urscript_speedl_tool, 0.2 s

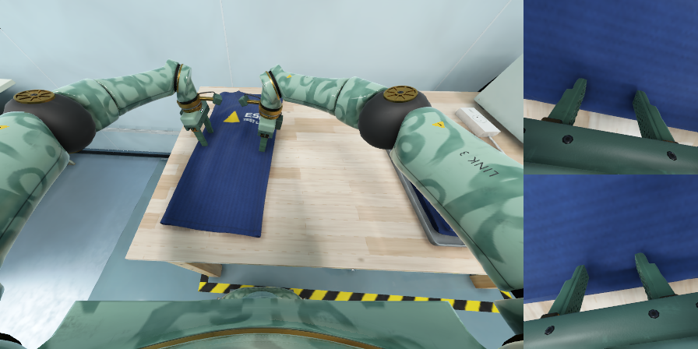R 7 451 453, -13 99 1, 13 1 99, 60. L -202 451 481, 12 99 -2, -13 0 -99, 60. Base. Head 0 56. Camera 483, 0 82 57, 100 0 0

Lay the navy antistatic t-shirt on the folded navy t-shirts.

speedl(in_tool([0.002, 0.000, 0.001, 0.00, 0.00, 0.00]), a=5) # right
rq_move(116) # right
speedl(in_tool([0.000, -0.003, -0.001, 0.00, 0.00, 0.00]), a=5) # left
rq_move(116) # left
set_base([0.000, 0.000, 0.00])
set_head([0.00, 0.00])
